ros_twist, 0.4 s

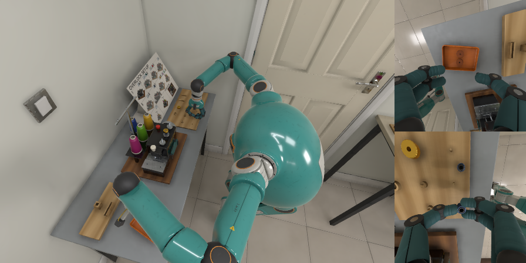R 424 -232 52, 1 0 -100, -100 -8 -1, 4, tips 0 -12 129, 12 9 131, -12 9 130. L 422 433 170, 1 1 -100, 98 -21 0, 50, tips 0 34 131, 12 -33 132, -12 -33 132. Base. Camera 179 618 918, 17 -64 -75, -95 -30 4

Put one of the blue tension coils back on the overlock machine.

right_twist: {linear: {x: 0.023, y: 0.104, z: 0.180}, angular: {x: 0.00, y: 0.00, z: 0.00}}
right_gripper: {position: 0.000}
right_thumb: {thumb_x: 0.000, thumb_y: 0.000, thumb_z: 0.000}
right_index: {index_x: 0.000, index_y: 0.000, index_z: 0.000}
right_middle: {middle_x: 0.000, middle_y: 0.000, middle_z: 0.000}
left_twist: {linear: {x: 0.000, y: 0.000, z: 0.000}, angular: {x: 0.00, y: 0.00, z: 0.00}}
left_gripper: {position: 0.049}
left_thumb: {thumb_x: 0.000, thumb_y: 0.000, thumb_z: 0.000}
left_index: {index_x: 0.000, index_y: 0.000, index_z: 0.000}
left_middle: {middle_x: 0.000, middle_y: 0.000, middle_z: 0.000}
cmd_vel: {linear: {x: 0.000, y: 0.000}, angular: {z: 0.000}}
